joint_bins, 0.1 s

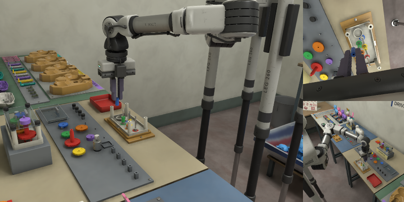R joints -57 104 92 122 79 81 31, 649 -32 105, 1 0 -100, -100 9 -1, 11. Torso joints 619. Base. Camera 1036 792 457, -50 -78 -38, -85 53 3

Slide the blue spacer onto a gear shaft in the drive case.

127 128 129 132 129 127 125 0 128 128 128 128
